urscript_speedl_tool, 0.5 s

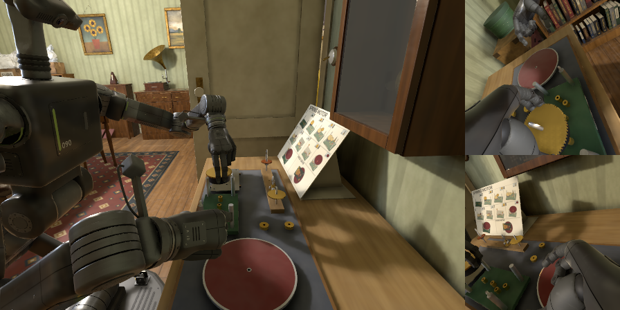R -65 285 386, -10 57 82, 99 0 12, 47, tips 15 4 124, 16 89 125, 6 44 74, -10 40 66, -22 39 60. L -54 302 654, 1 100 -1, -25 1 97, 67, tips 15 -6 125, 24 -88 125, 6 -87 125, -10 -42 56, -22 -42 51. Base. Camera 431, -1 35 94, 100 3 0

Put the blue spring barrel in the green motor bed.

speedl(in_tool([0.000, 0.000, 0.000, 0.00, 0.00, 0.00]), a=5) # right
rq_move(131) # right
set_thumb([0.000, 0.000, 0.000]) # right
set_index([0.000, 0.000, 0.000]) # right
set_middle([0.000, 0.000, 0.000]) # right
set_ring([0.000, 0.000, 0.000]) # right
set_little([0.000, 0.000, 0.000]) # right
speedl(in_tool([0.001, 0.001, 0.057, 0.01, 0.00, 0.00]), a=5) # left
rq_move(117) # left
set_thumb([0.000, 0.000, 0.000]) # left
set_index([0.000, 0.000, 0.000]) # left
set_middle([0.000, 0.000, 0.000]) # left
set_ring([0.000, 0.000, 0.000]) # left
set_little([0.000, 0.000, 0.000]) # left
set_base([0.000, 0.000, 0.000])
